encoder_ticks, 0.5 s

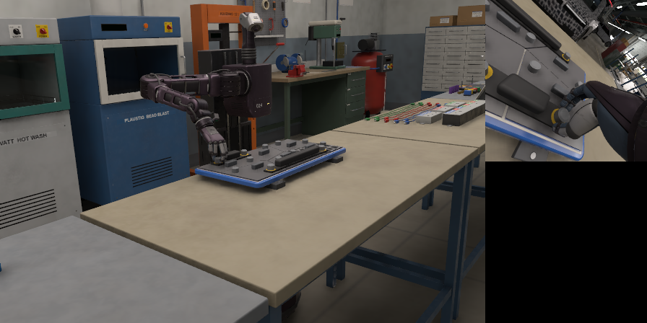R joints 85 126 -99 130 70 -42 21, 263 -444 61, 0 0 -100, 98 -18 0, 30, tips 13 17 105, 20 60 105, 6 60 105, -8 34 53, -18 34 48. Torso joints 628. Base. Camera 1349 -1557 468, -63 73 -26, 76 65 -3
3010,3484,918,3529,2848,1570,2291,30,13,17,105,20,60,105,6,60,105,-8,34,53,-18,34,48,628,0,0,2048

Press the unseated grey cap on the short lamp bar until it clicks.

2997,3494,977,3537,2898,1540,2273,17,12,24,105,20,54,106,6,54,106,-8,34,55,-17,33,50,628,0,0,2048
